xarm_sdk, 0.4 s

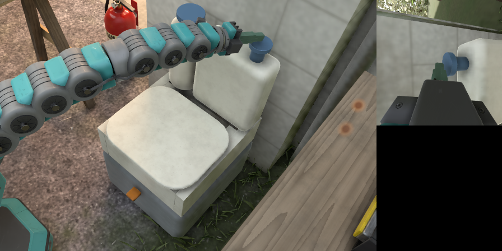R 917 385 785, 87 39 -29, -26 -12 -96, 0. Camera 613 -365 1447, 10 56 -82, 99 -8 7
arm.set_servo_cartesian([916.9, 385.1, 784.7, -106.7, 0.2, -65.8])
arm.set_gripper_position(0)

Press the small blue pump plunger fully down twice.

arm.set_servo_cartesian([925.7, 389.2, 725.6, -106.1, 0.1, -66.0])
